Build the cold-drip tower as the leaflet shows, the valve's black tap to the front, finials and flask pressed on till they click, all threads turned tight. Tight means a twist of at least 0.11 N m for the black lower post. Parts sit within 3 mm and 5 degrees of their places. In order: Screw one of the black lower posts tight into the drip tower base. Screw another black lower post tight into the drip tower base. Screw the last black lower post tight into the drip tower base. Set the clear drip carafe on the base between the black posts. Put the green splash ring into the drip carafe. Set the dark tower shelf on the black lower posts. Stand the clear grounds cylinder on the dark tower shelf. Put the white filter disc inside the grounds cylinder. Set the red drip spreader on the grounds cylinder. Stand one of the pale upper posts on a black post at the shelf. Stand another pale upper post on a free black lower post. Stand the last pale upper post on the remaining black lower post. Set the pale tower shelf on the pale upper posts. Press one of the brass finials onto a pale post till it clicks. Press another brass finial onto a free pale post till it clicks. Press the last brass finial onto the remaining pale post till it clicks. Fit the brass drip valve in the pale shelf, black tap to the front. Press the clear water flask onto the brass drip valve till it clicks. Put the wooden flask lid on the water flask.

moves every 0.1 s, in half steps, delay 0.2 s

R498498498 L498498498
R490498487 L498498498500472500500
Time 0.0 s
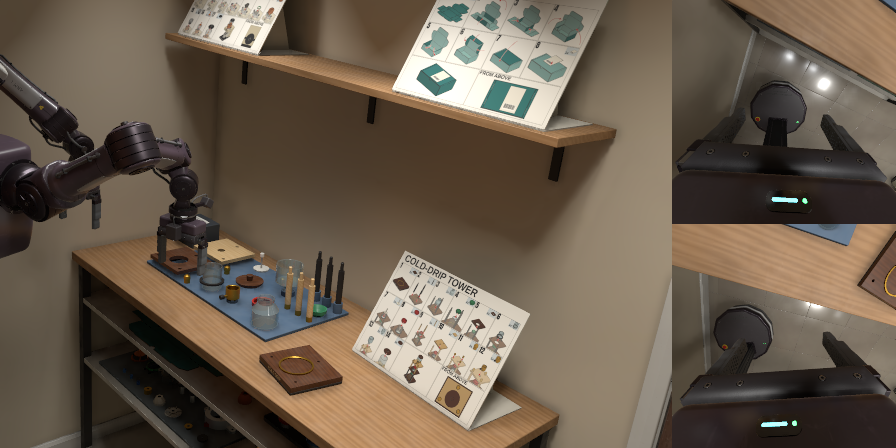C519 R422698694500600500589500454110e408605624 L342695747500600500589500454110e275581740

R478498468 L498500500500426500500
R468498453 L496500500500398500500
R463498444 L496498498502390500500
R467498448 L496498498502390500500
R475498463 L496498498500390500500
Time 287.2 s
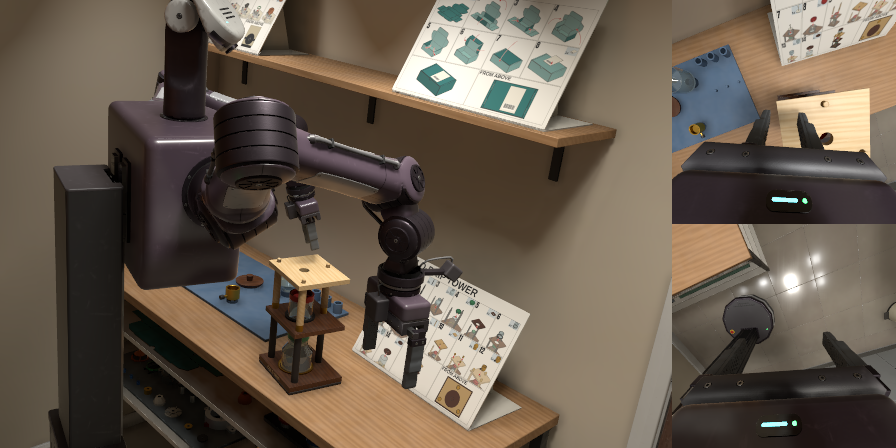C519 R536651510500600500546500411110e483557463 L503675697531595508527499404039e408591699

L497498527
L497498510502502496500
hold
hold
hold
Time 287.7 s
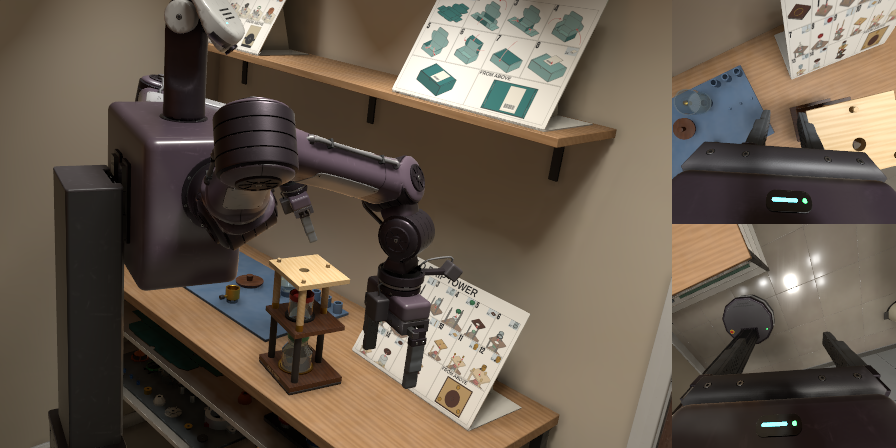C519 R536651510500600500546500411110e483557463 L502675706538592508521500402039e403593698

hold
hold
L500498496
hold
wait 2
B500501499
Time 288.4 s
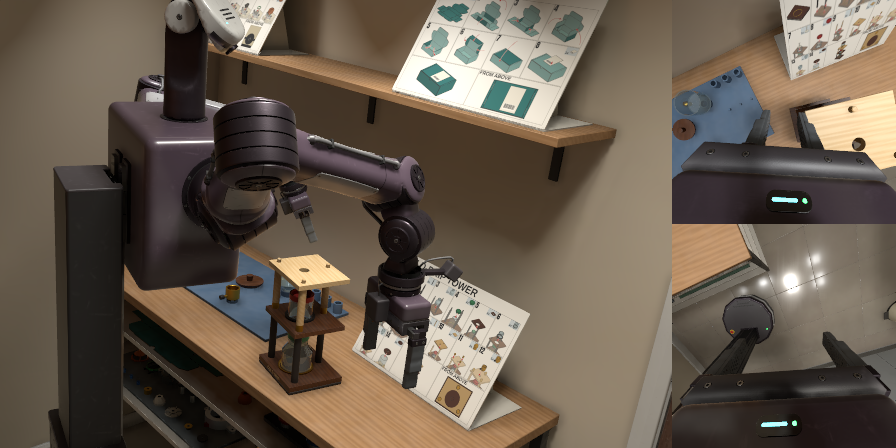C519 R536651510500600500546500411110e483557463 L502675706539592508521500402039e403593698

B498505498
B495511495
B493517491
B490524487
B487530485
B485535482
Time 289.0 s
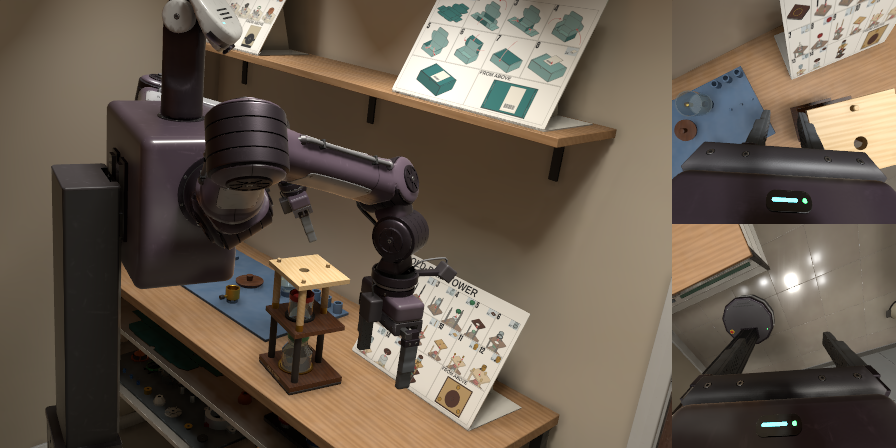C519 R531651511500600500544501410110e474557467 L501674707539592508518500402039e400594703

B484540479
B482546477
B480550475
B479553473
B478556471
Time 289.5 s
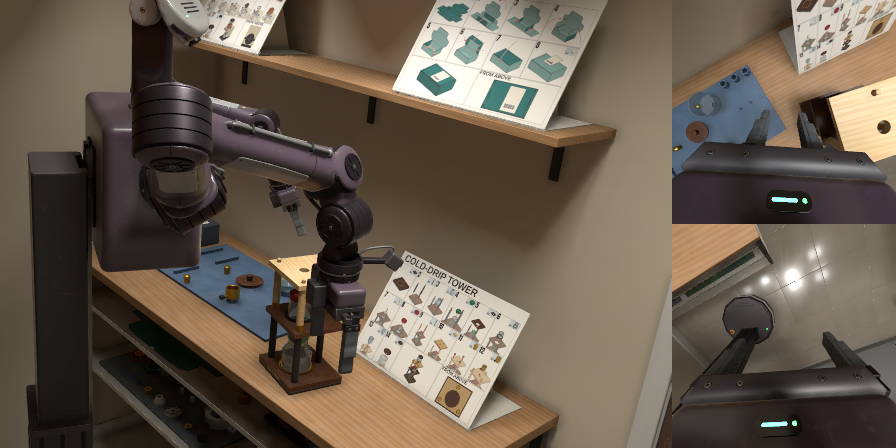C519 R511651518500600500538500407110e453557477 L494674716539592505512500401039e394593718

B477560470
B476562468
B475563468
B475563468
B475564468
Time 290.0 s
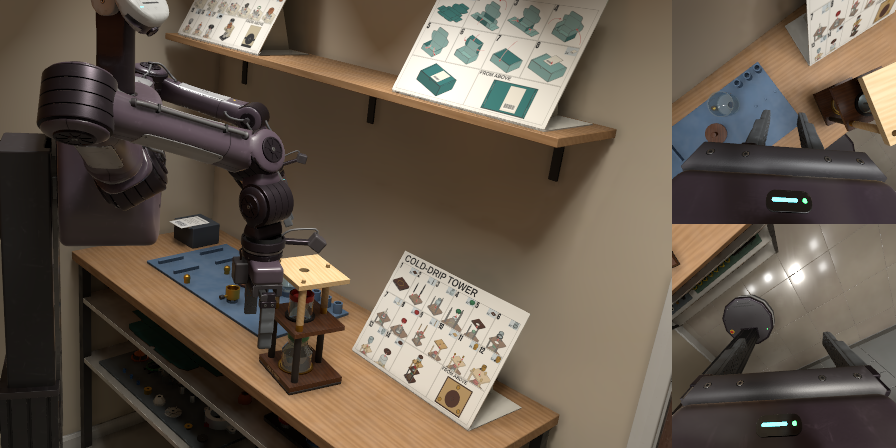C519 R476651535500600500526500403110e410557503 L485675733539592500499500400039e386593750

B475563467
B475562468
B476560469
B477558470
B479555472
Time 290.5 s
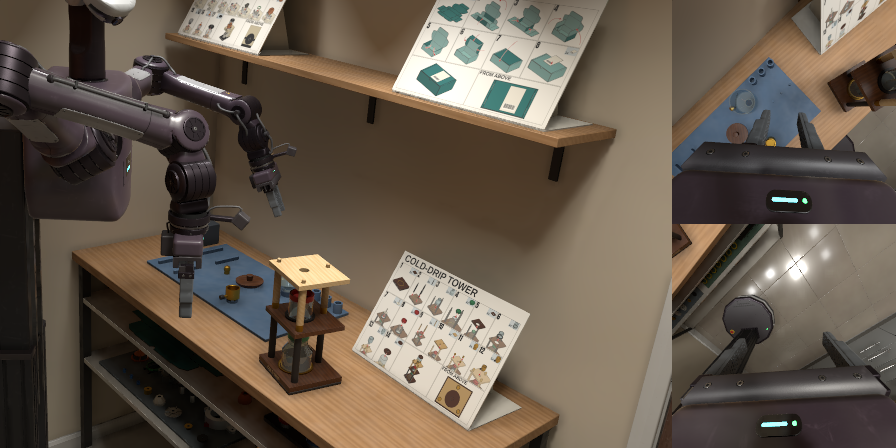C519 R444651556500600500514500401110e376557532 L478675751539592495487500401039e381593780

B480552474
B481547476
B483542478
B485537481
B487532484
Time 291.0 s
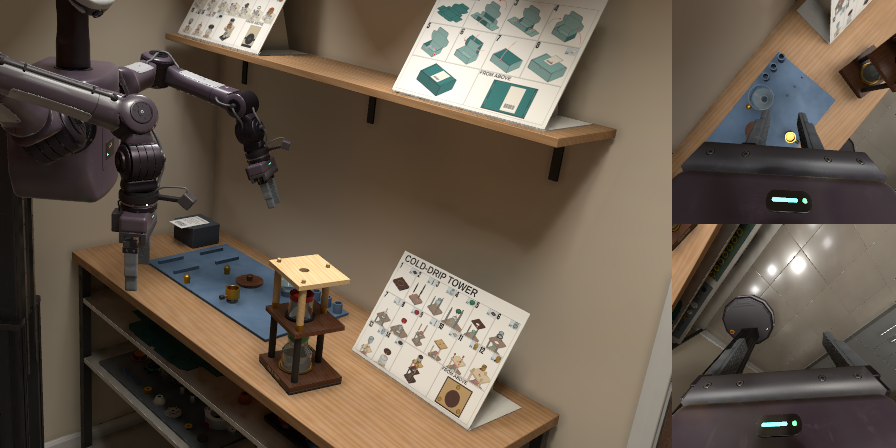C519 R421651576500600500503500400110e351557557 L474675767538592491477500403039e381593804

B489526486
B492520489
B494514493
B497508497
hold
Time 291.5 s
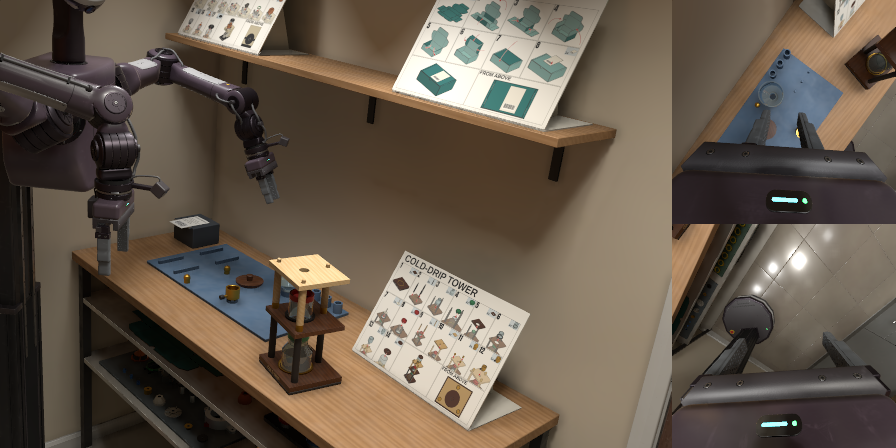C519 R409651586500600500498500400110e340557569 L472675774538592489472500404039e381593814

hold
hold
hold
hold
hold
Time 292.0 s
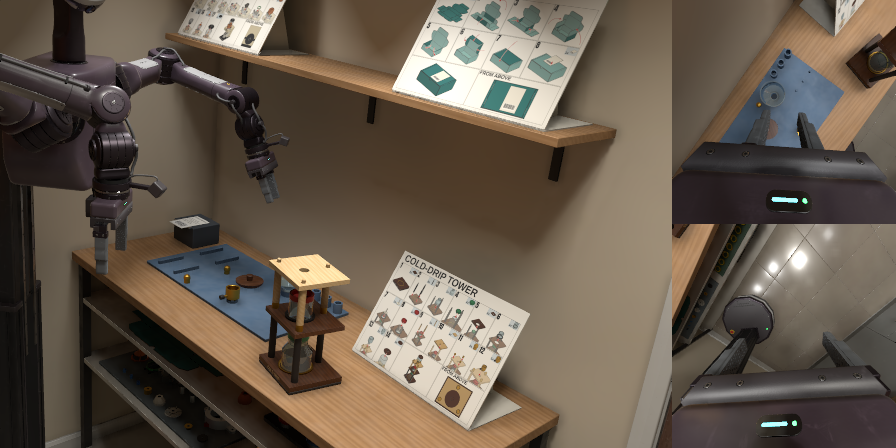C519 R409651587500600500498500400110e339557571 L472675775538592489471500404039e381593816

hold
hold
hold
hold
L503520508500502498500
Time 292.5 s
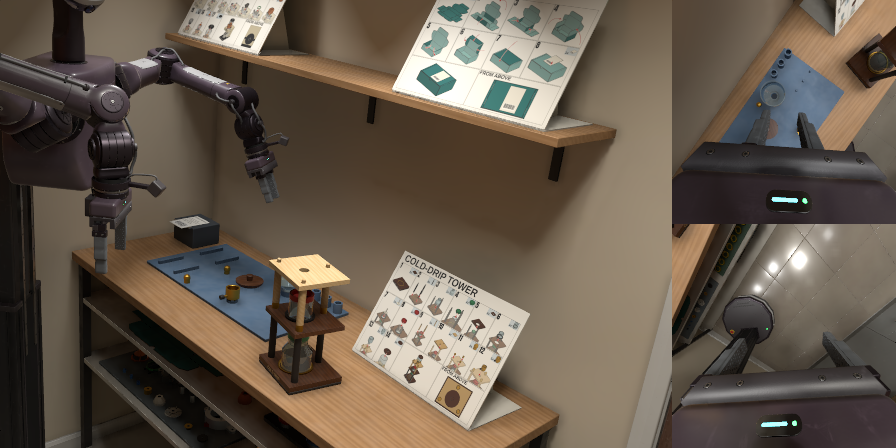C519 R408651587500600500498500400110e339557571 L472675775538592489471500404039e381593816

L508546519499506494500
L516570532497508490500
L519586538495510489500
Re502500498 L521594542497510488500e516528496
L521594540497510488500
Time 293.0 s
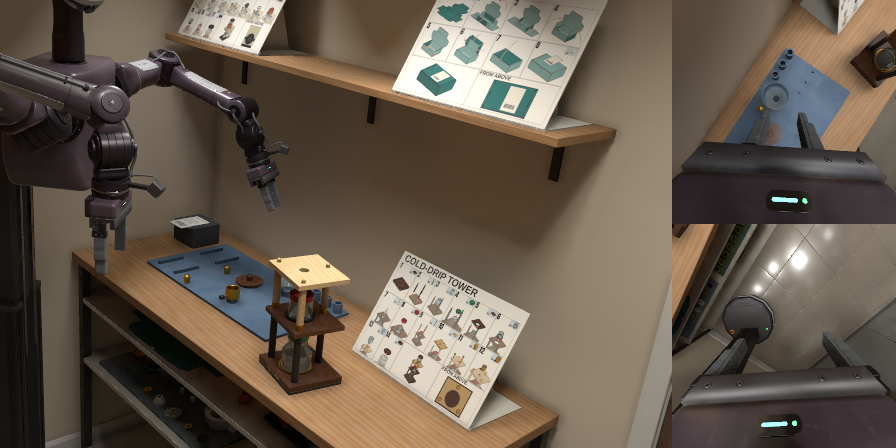C519 R408651587500600500498500400110e339557571 L475687780541590485467500406039e382596816

L521594540495510489500
L523590538494510487500
L518582534497510488500
L514570529497508490500
L511550521497506492500
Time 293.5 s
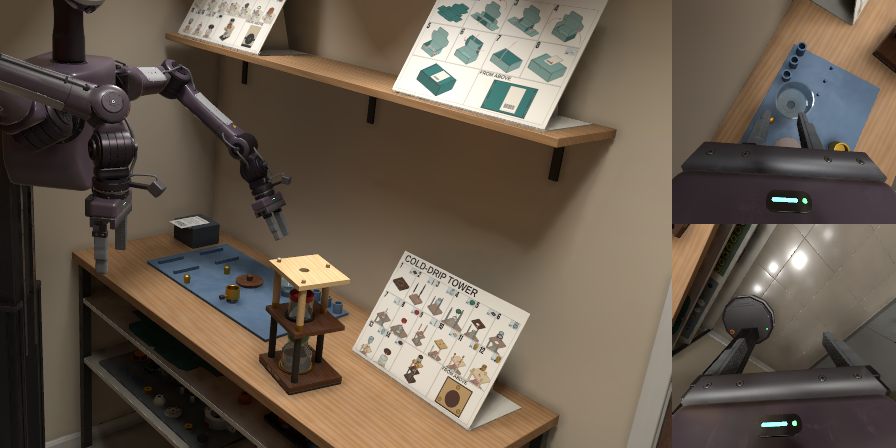C519 R408651587500600500498500400110e339557571 L481710790548585478458500409039e389603813

L506532513
L503514506500502498500
hold
hold
L498516498500504500500
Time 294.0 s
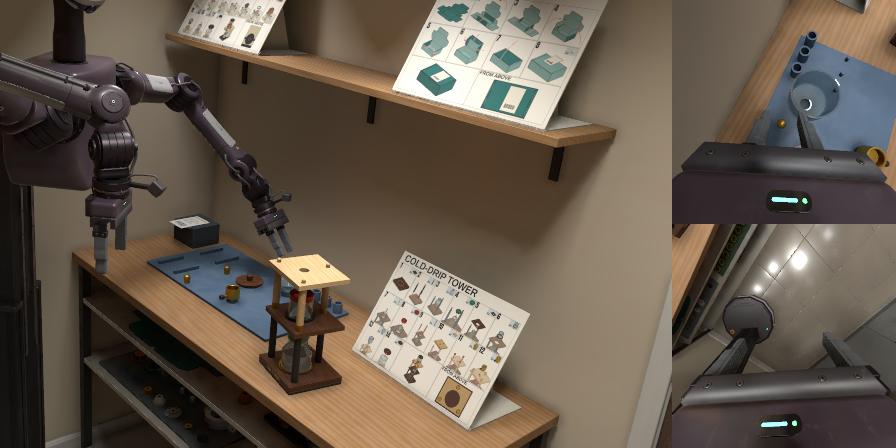C519 R408651587500600500498500400110e339557571 L484723795551582473453500411039e395610809

L498540500500510500500
L496564500500514500500
L498574500500516500500
L496572498500512500500
L496558498500508498500
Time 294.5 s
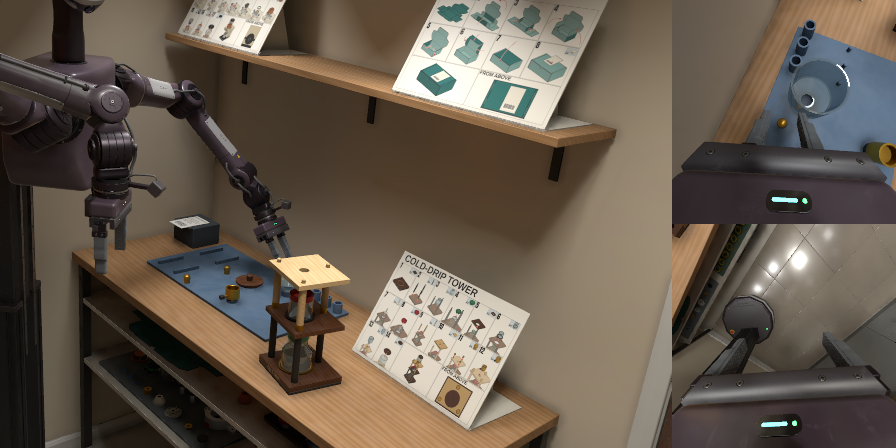C519 R408651587500600500498500400110e339557571 L484734795548582469446500416039e402620803

L496542500
L498526500
L498512500
hold
hold
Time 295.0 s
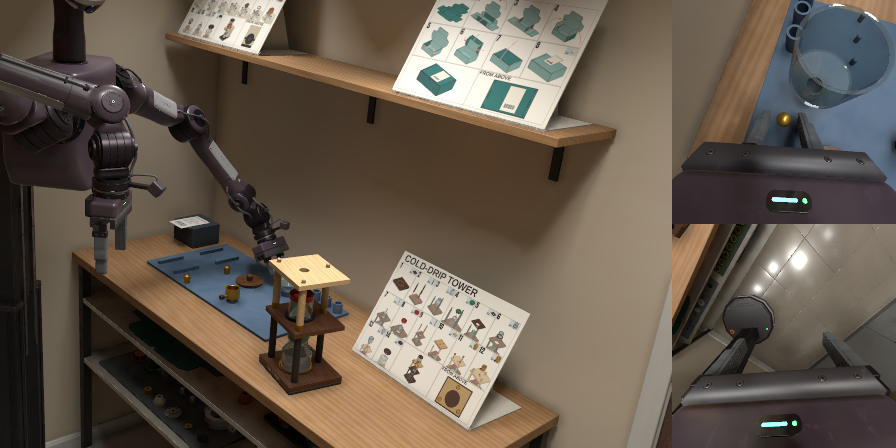C519 R408651587500600500498500400110e339557571 L484747795547582466442500419039e404631796

L500498500502500500461
L498498500
hold
hold
hold
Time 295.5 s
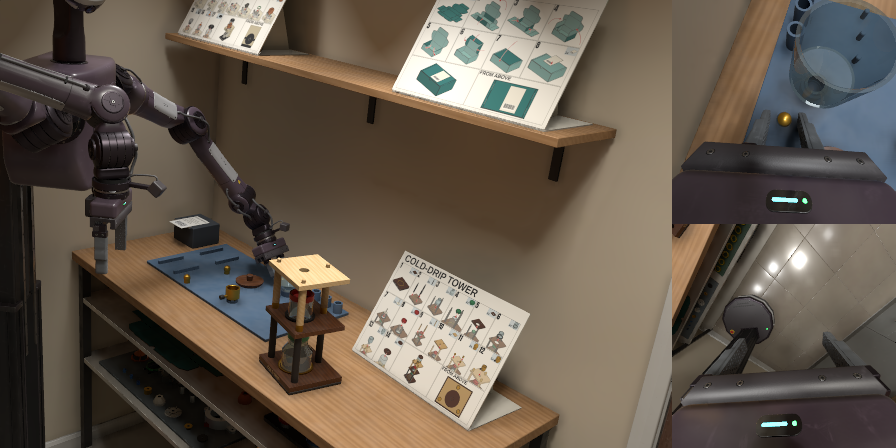C519 R408651587500600500498500400110e339557571 L484747795547582467442501419024e404631796

hold
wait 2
L498472498
L498444498
L500418498
L499402492498500500500
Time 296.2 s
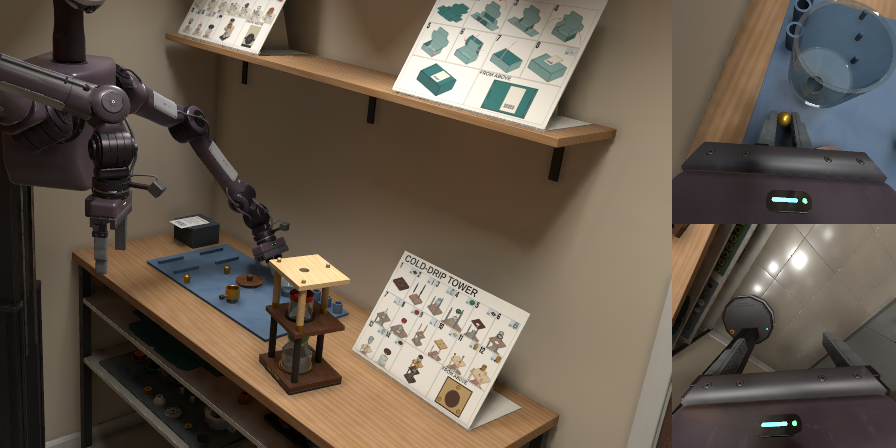C519 R408651587500600500498500400110e339557571 L484743795547582467442501418019e403625800

L500394484
L503394475500498500500
L507404461
L512418446500498500500
L519438427500496500500
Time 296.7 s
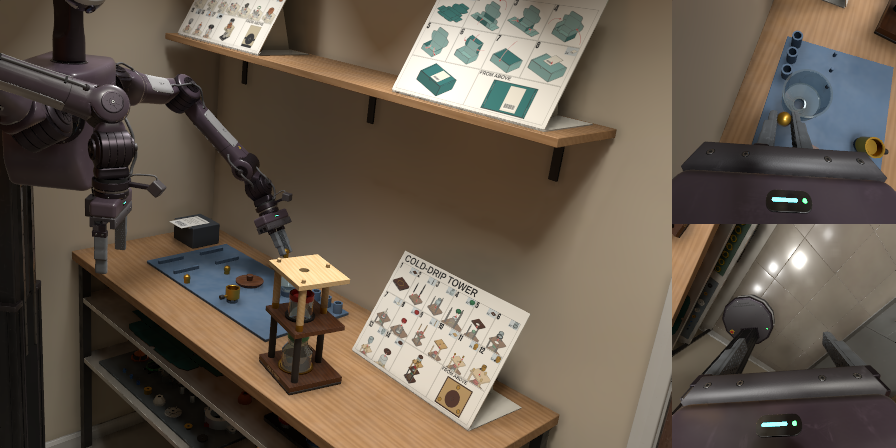C519 R408651587500600500498500400110e339557571 L485717791548582468443501418019e393607811

L524454415500494500500
L525458406498494500500
L525458404498494500500e536490484
L524458402500494500500
L523460405500494500500
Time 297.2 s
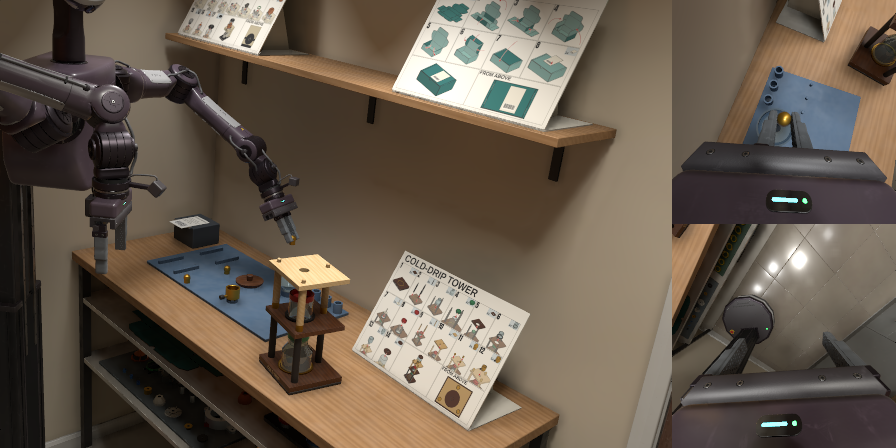C519 R408651587500600500498500400110e339557571 L490703772549582469447500415019e394604811

L523460405500494500500
L523458405500494500500e550492468
L525458404500494500500e556488461
L525458404500494500500e557492455
L523458405500494500500e557490451
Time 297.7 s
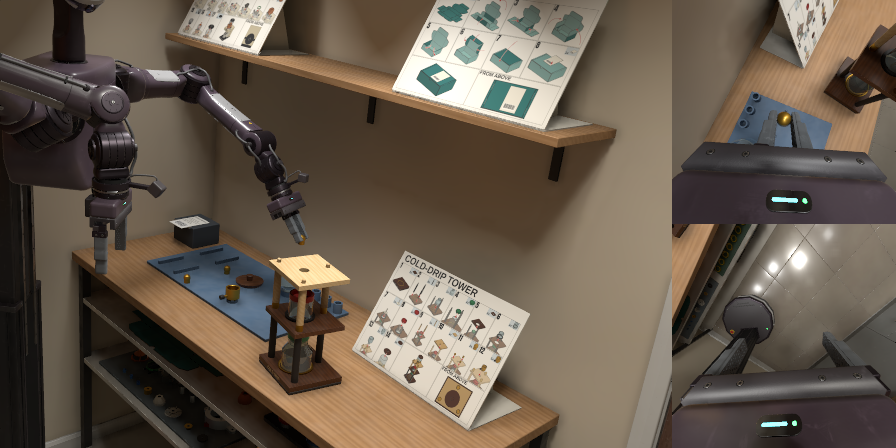C519 R408651587500600500498500400110e339557571 L497691742550582473452500412019e409601802

L523458405500494500500e558488445
L525458404500494498500e557488437
L523458407500494498500
L523458407500494500500
L523458407500494500500
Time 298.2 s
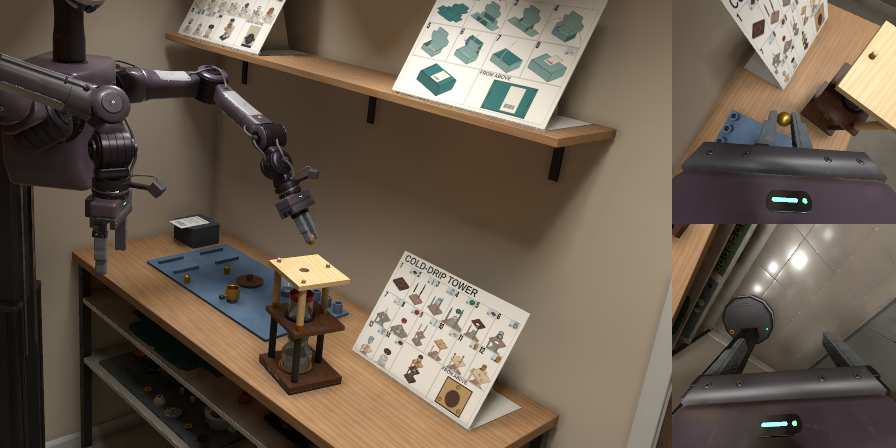C519 R408651587500600500498500400110e339557571 L504680716552582476457500410019e424598786

L523458405500494500500e544486412
L523460407500492500500e537484407
L522466415500494498500e532490412
L517478423500496498500e522496419
L513498442500496500500
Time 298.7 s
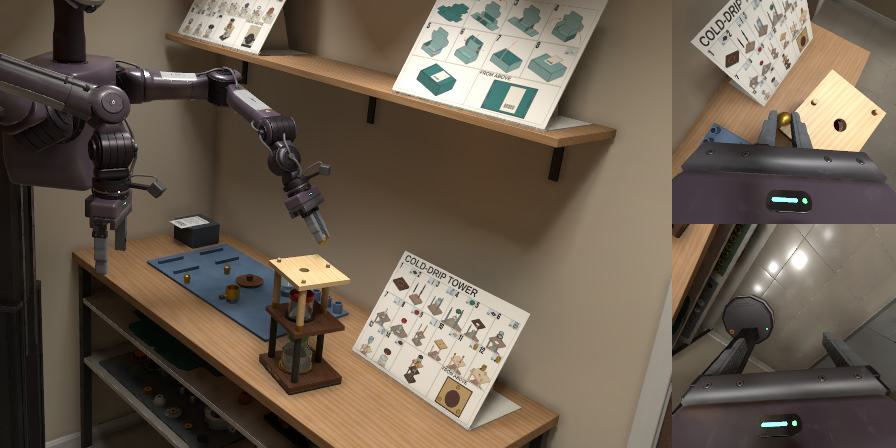C519 R408651587500600500498500400110e339557571 L511670689553582479463500407019e434595763

L510518463498496500500
L504530483
L500530496
L498516502
hold
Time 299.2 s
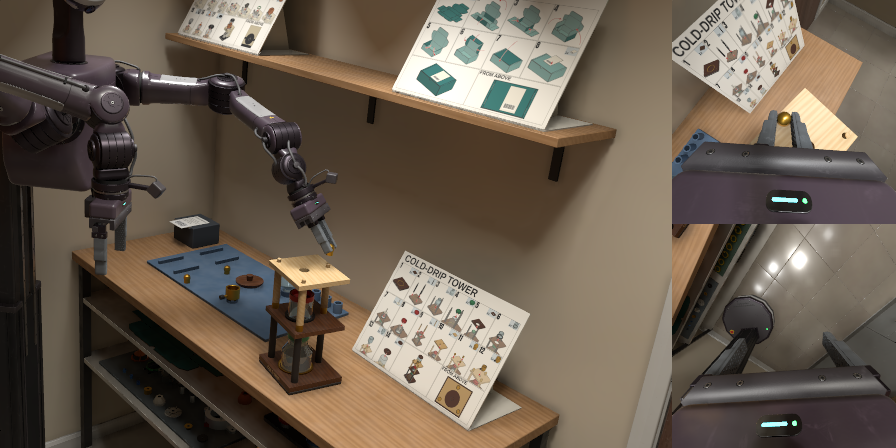C519 R408651587500600500498500400110e339557571 L514673677554582480466500406019e437599752

L496498502
hold
hold
hold
L497498504
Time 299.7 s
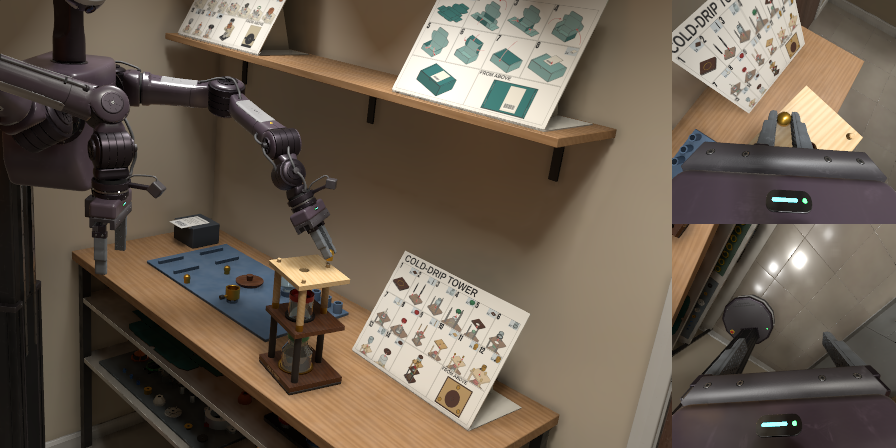C519 R408651587500600500498500400110e338557572 L514674677554582480466500406019e437599752

L497498506
hold
hold
hold
L496498502
L494502501
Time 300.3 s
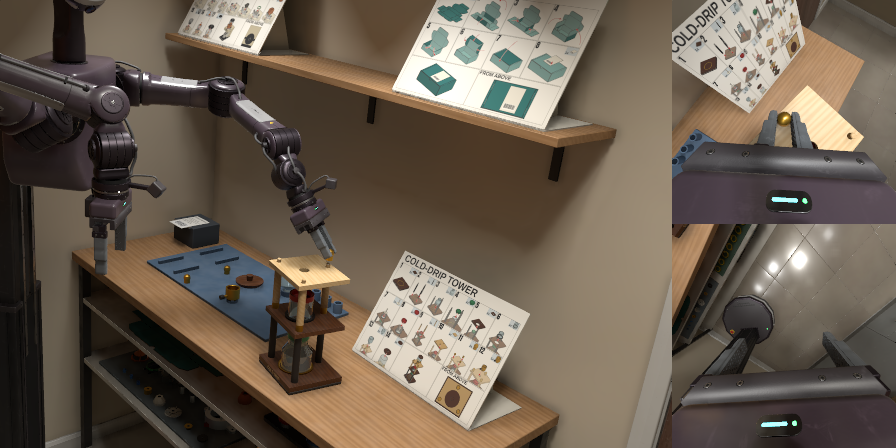C519 R408651587500600500498500400110e339557571 L514674677554582480466500406019e437599753

L494504501
L496506502
L498508502
L498508502
L496508502
L496508502
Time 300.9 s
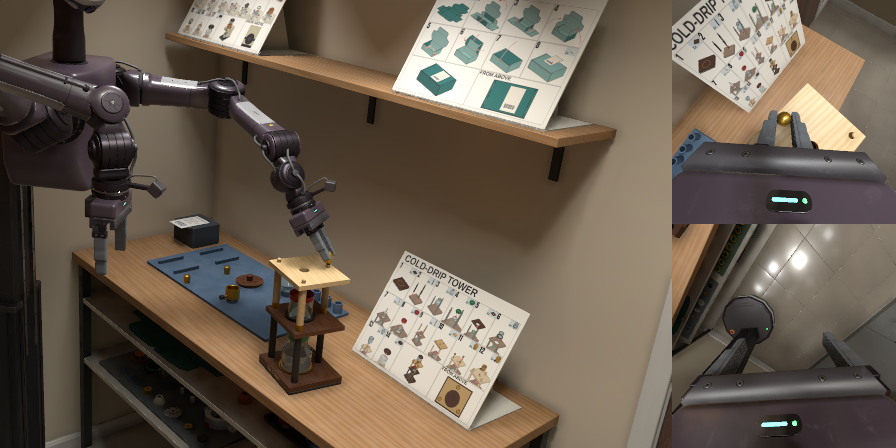C519 R408651587500600500498500400110e339557571 L514677677554582480466500406019e437600752

L497508504
L496508502
hold
L496500502
hold
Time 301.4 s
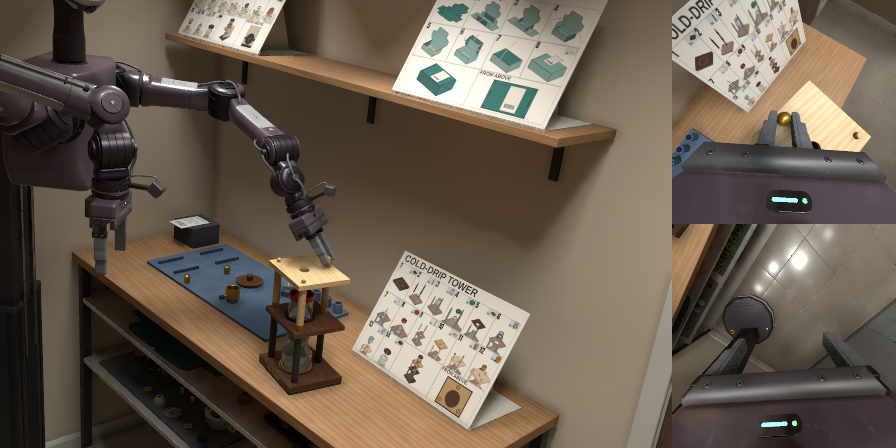C519 R408651587500600500498500400110e339557571 L514679677554582480466500406019e436602752

hold
L498506502
L498510502
L496514502
L497518504
L498522504
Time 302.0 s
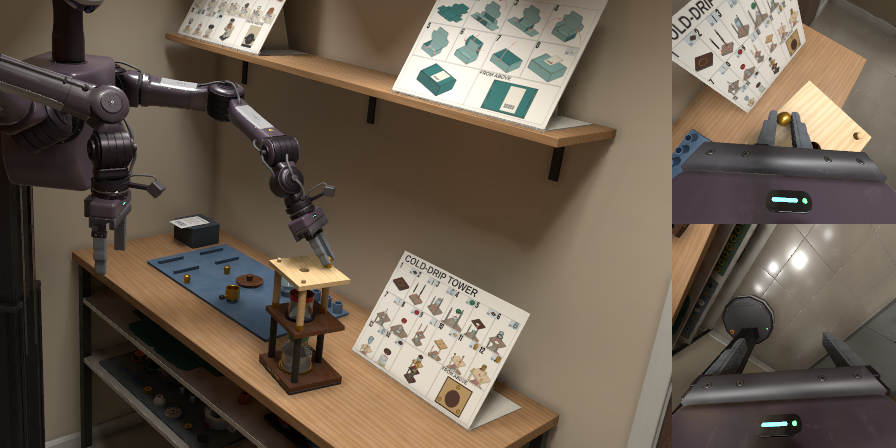C519 R408651587500600500498500400110e339557571 L514679677555581480466500406019e436602752

L498526504
L497530504
L495532505
L495532505
hold
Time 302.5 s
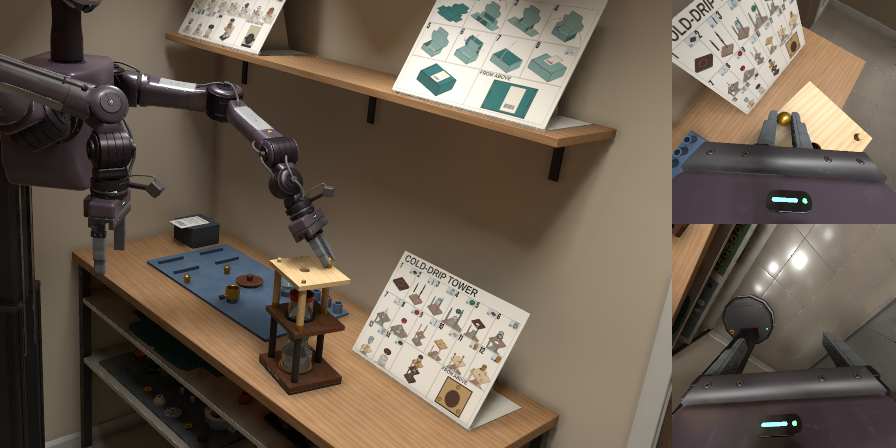C519 R408651587500600500498500400110e339557571 L514679677556580480466500406019e436603752

hold
L495524507
L495516507e501498492
L495506505e501494492
L495500505504500503516e503492492
L495498505
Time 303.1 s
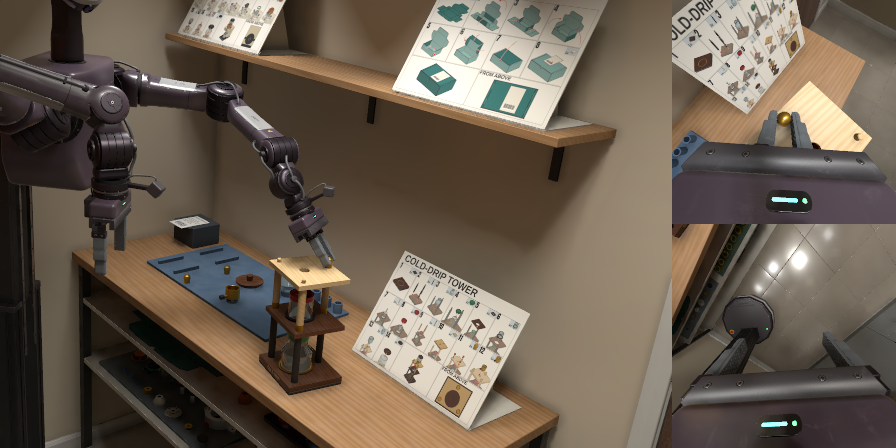C519 R408651587500600500498500400110e339557571 L514679677555581480466499406019e436602752

hold
hold
hold
hold
L498494500
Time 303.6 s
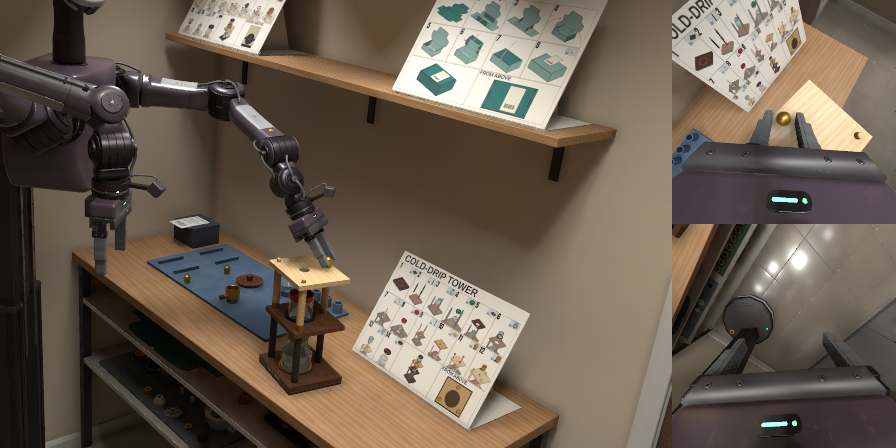C519 R408651587500600500498500400110e338557572 L514679677554582481466501406035e437601752

L498482500
L498468502
L497456504
L496454502498500500503
L496464502
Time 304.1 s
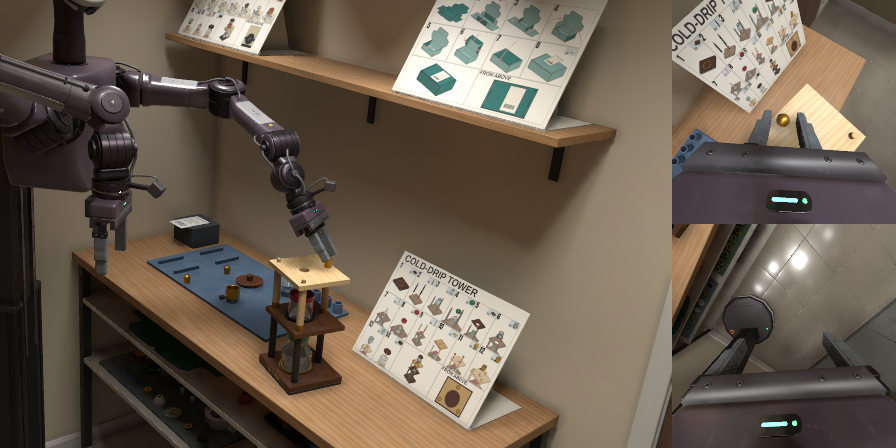C519 R408651587500600500498500400110e338557572 L514673677554582481466501406035e437598752

L498476502
L498488502
hold
hold
hold
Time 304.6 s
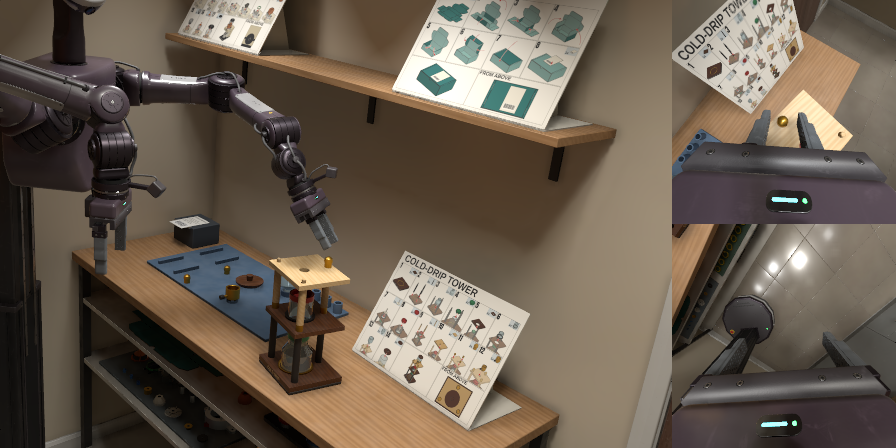C519 R408651587500600500498500400110e338557572 L514668677554582480466500406038e436596753

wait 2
B499500504
B496501514
B491502528
B487503542
B483504555
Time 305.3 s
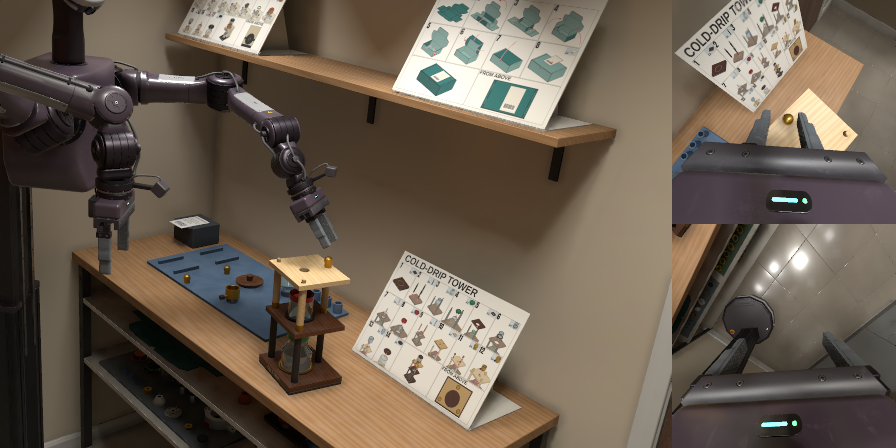C519 R411652590500600501502501400110e341557572 L513668684555582483470500405038e432596758

B480504564
B478504569
B478504571
B479504569
B480504565
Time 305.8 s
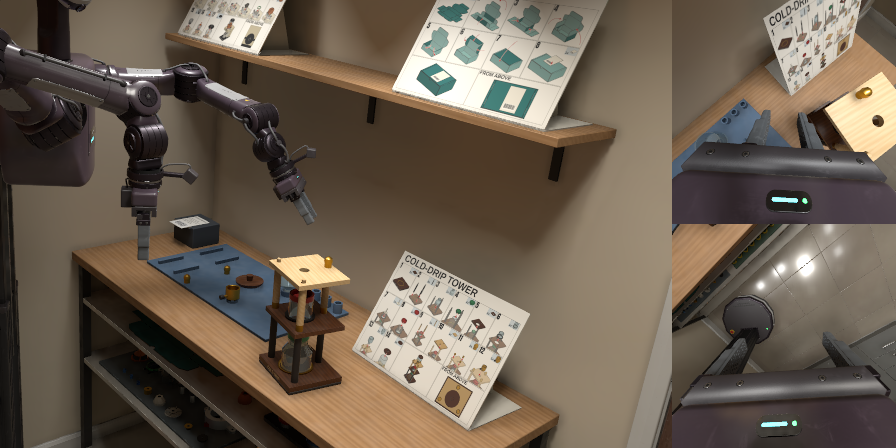C519 R421651611500600500526500403110e358557577 L497668728557582496494500400038e401596779

B482503558
B485503547
B490502534
B494501520
hold
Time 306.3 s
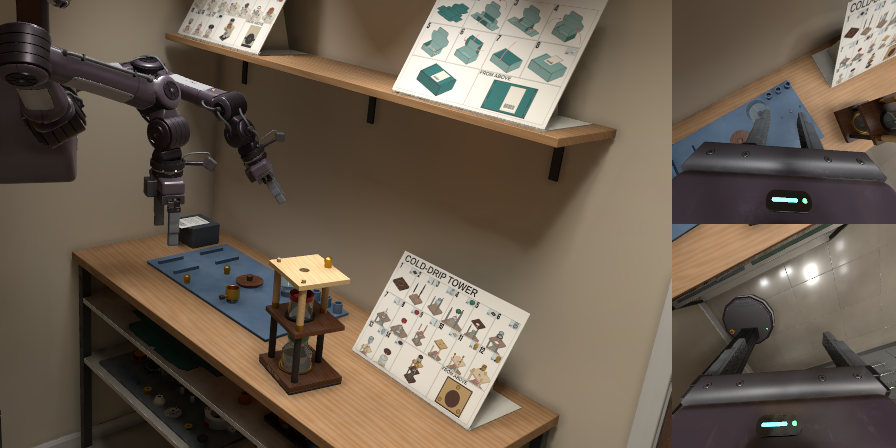C519 R425651630500600500545500411110e372557584 L476668759557582508514500401038e373596790

hold
hold
hold
hold
L477514507
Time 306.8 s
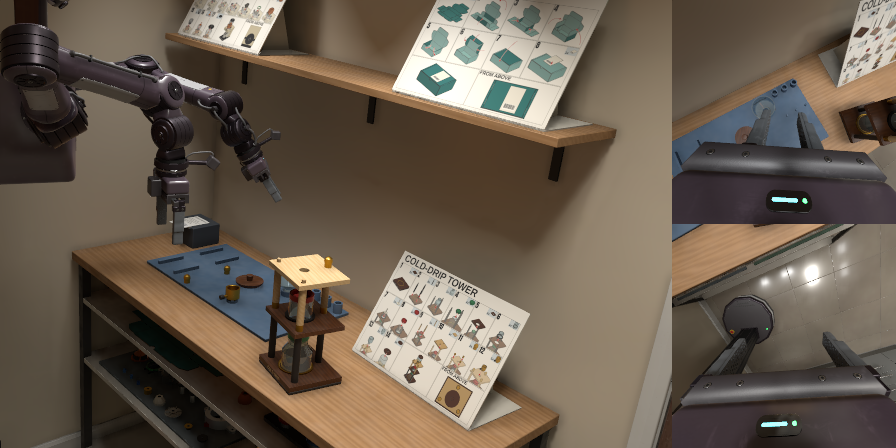C519 R427651631499600500546500411110e372557584 L476668760557582509515500401038e371596790

L461534513498498504500
L446554521499496506500
L436566524499496506500
L430574525499496508500e472526532
L428572525499496508500e471524528
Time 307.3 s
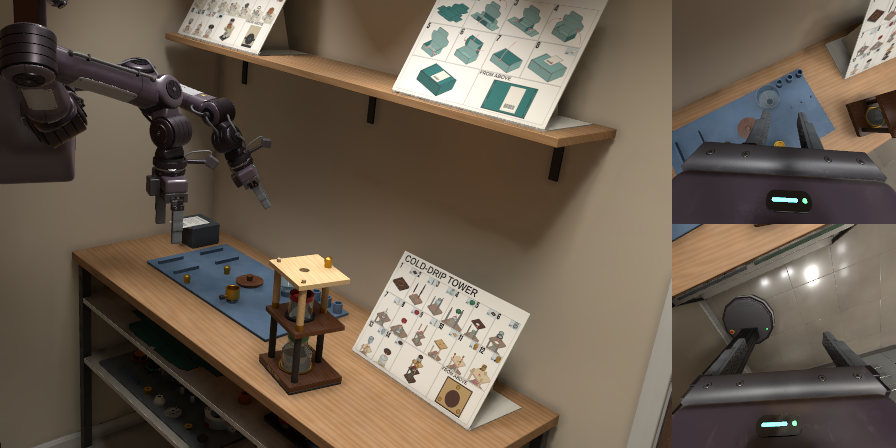C519 R426651631500600500546500411110e372557584 L465679764553584509518500402038e366601797

L426572525497494508500e469530526
L426574525497494508500e469530524
L428574525499496508500e470524522
L428572525499496508500
L431572526497496506500
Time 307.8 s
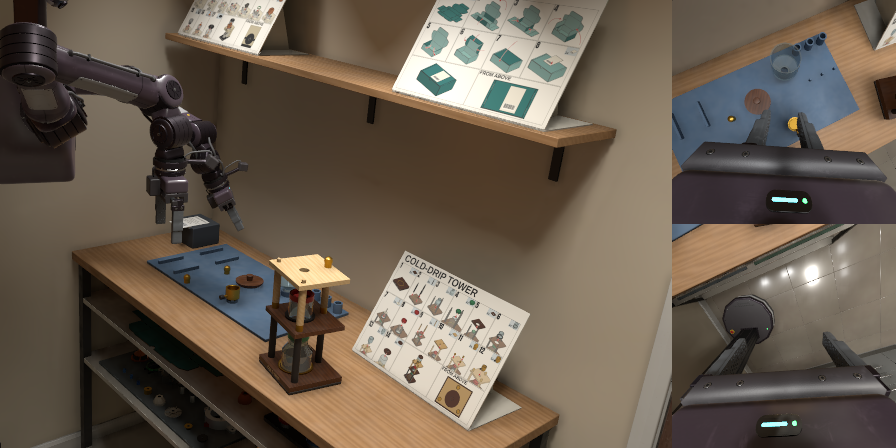C519 R426651631500600500546500411110e372557584 L446700771546588510522500402038e357608804

L429572527497496506500
L426572525499496508500
L428572525499494508500e475524509
L428572525497494508500e475520509
L432570524497496506500e471522510
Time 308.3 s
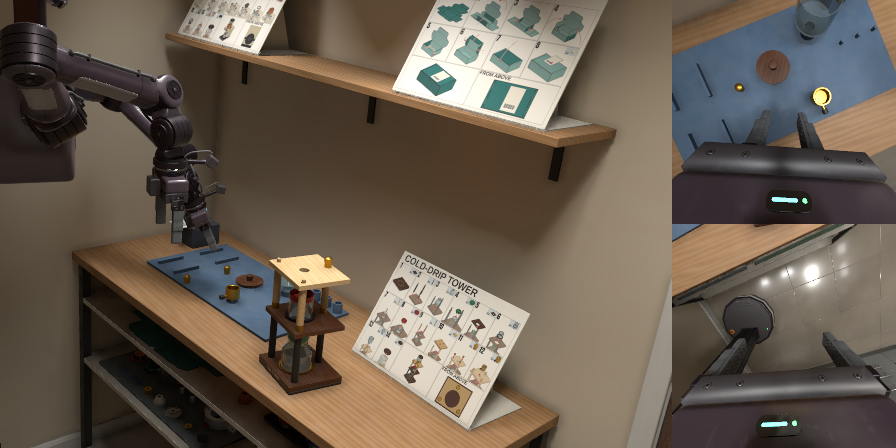C519 R426651631500600500546500411110e372557584 L427720779539591511527500404038e347616809

L438564522499496506500e476524505
L446552519499496506500e482520502
L461536513e488514501
L475524509498500502500
L486512504
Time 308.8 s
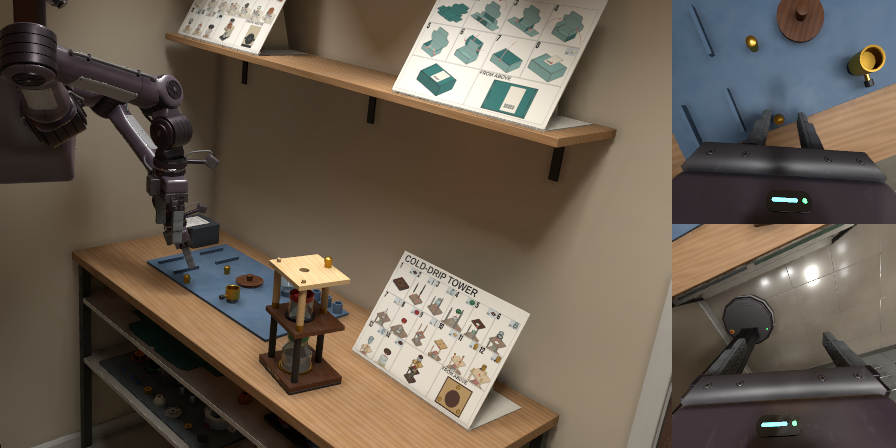C519 R426651631500600500546500411110e372557584 L412736784533594510530500405038e341621811

hold
L498498500
hold
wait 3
L500498498
hold
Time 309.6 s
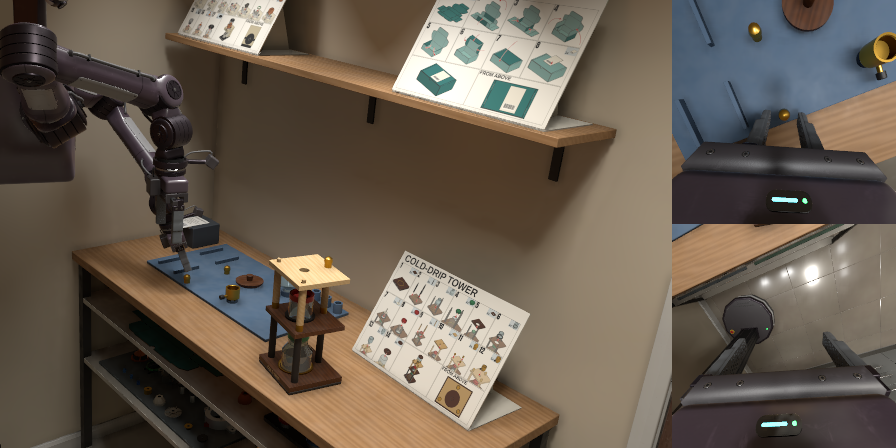C519 R426651631500600500546500411110e372557584 L411738785533594510530500405038e340621811

hold
hold
L498512502
L498526502
L498534500
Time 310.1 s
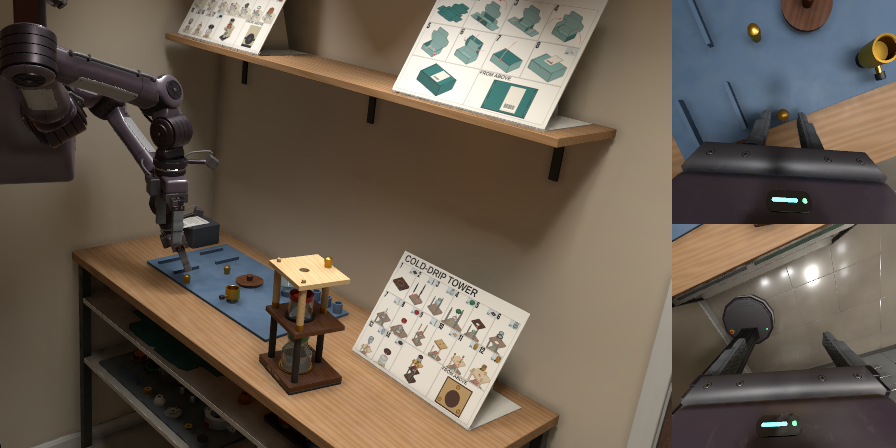C519 R426651631500600500546500411110e372557584 L411739784533594510530500405038e341622810

L498536498
L498530500
L498520500
L498508500
hold
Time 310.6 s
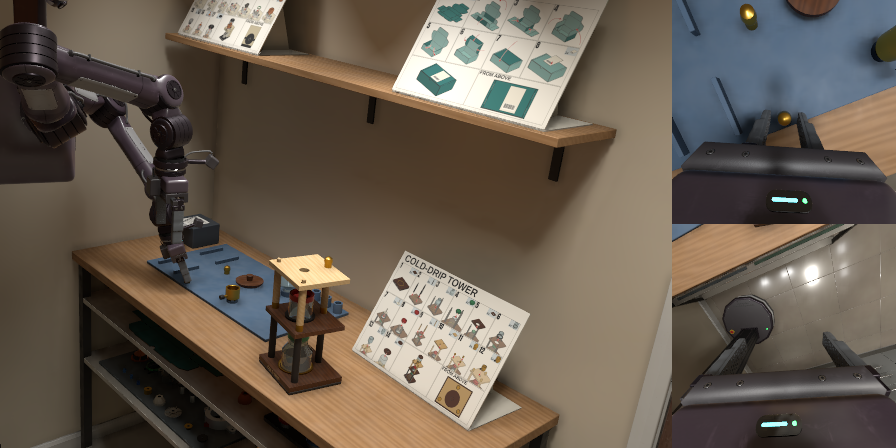C519 R426651631500600500546500411110e372557584 L411747784533594510530500405038e343627807

hold
L498498500502498500462
L498500500
hold
hold
hold
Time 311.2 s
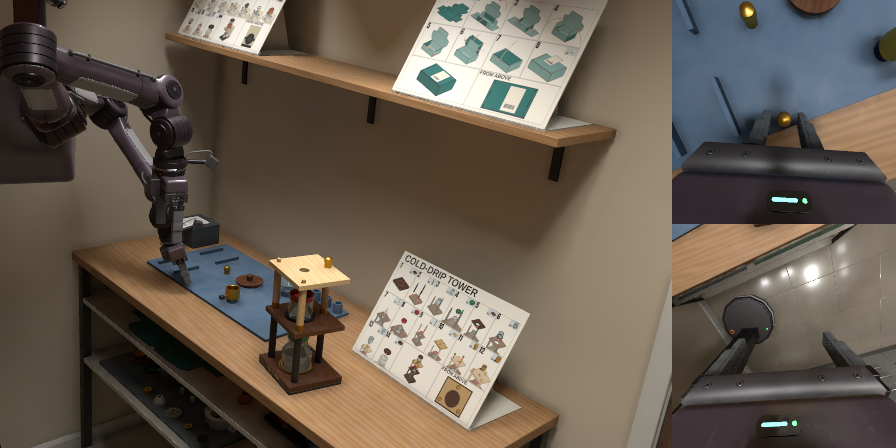C519 R426651631500600500546500411110e372557584 L411748784533594511531501405025e343628807

hold
hold
hold
L498476500e499480508
L498454500e494470515
L498440502e488466520
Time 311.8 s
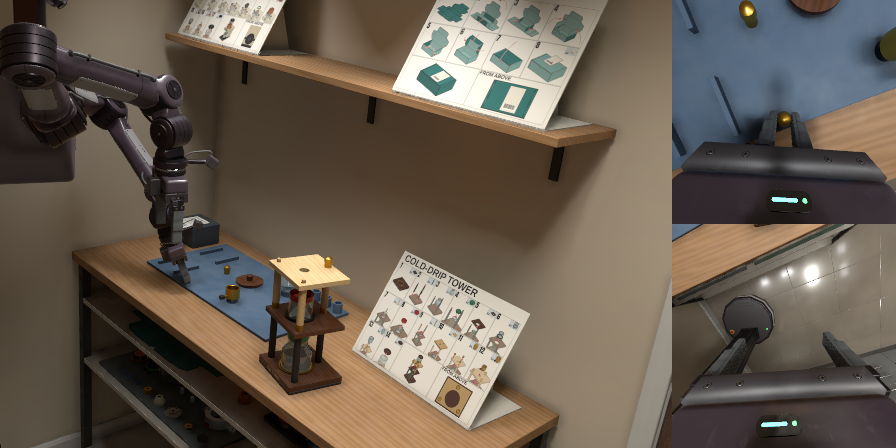C519 R426651631500600500546500411110e372557584 L411746784533594511530500405019e343626808

L496438500e486466520
L498448500e490472515
L498466500e493482509
L498484500
hold
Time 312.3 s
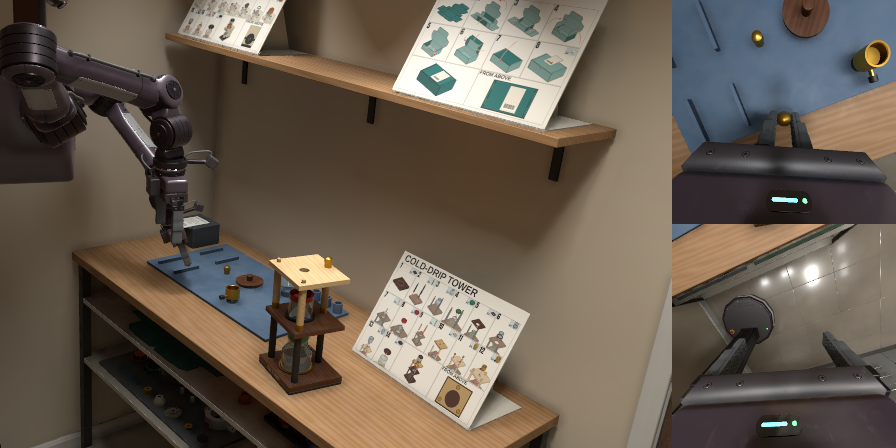C519 R426651631500600500546500411110e372557584 L411732784533594511530500405019e340619812

hold
hold
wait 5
B501497498
B504490493
B508479487
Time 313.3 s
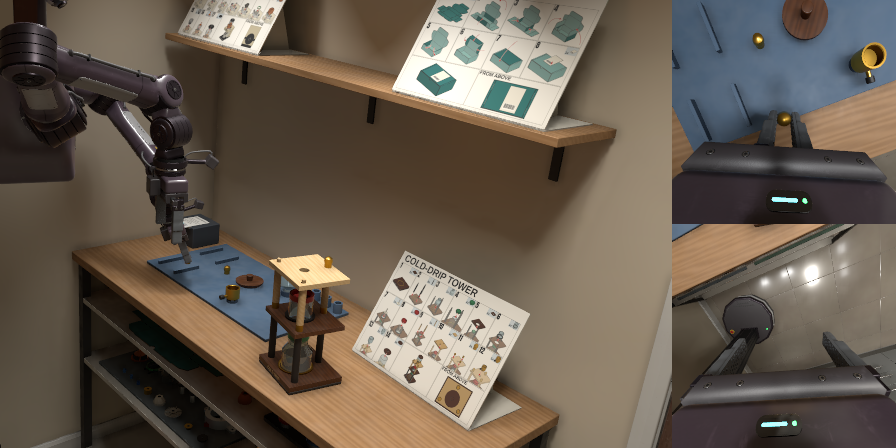C519 R426651631500600500546500411110e372557584 L411732784533594511530500405019e340619812

L502498496500500500500 B511468480
B514458474
B517451470
B518447467
B518445466
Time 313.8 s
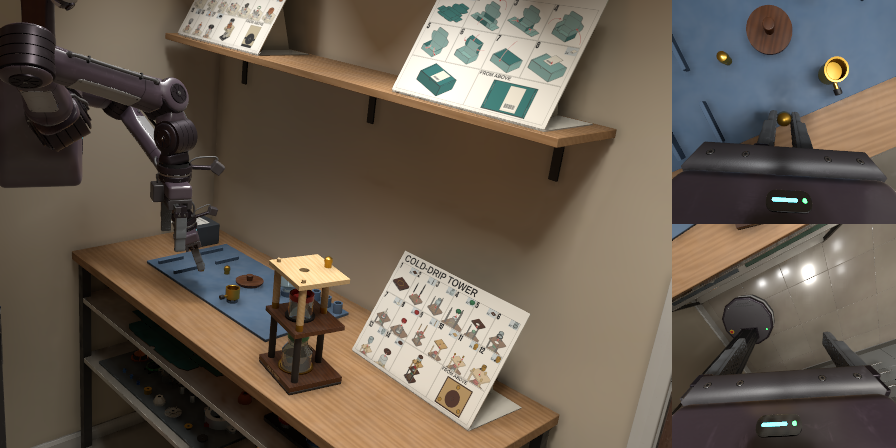C519 R434651612500600500540500408110e378557566 L430732767534594508524500403019e364619796

B518446466
B517449468
B515454470
B513460475
B511470481
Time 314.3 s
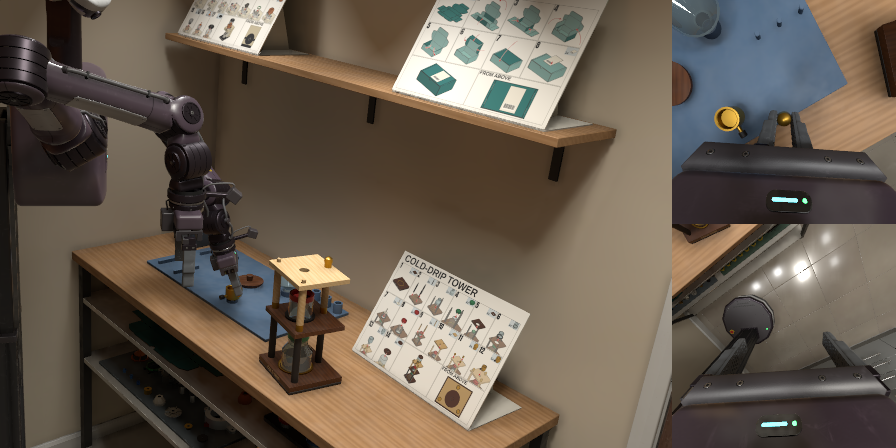C519 R444651578500600500529500404110e382557543 L458731732534594504512500401019e392618773

B507480488
B503491494
hold
hold
hold
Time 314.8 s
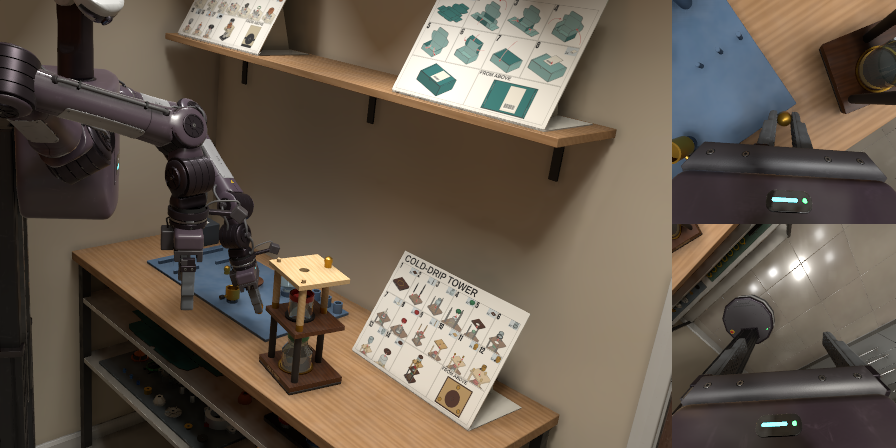C519 R448651560500600500522501403110e384557528 L472732712534594502506500400019e408618758

hold
hold
hold
hold
hold
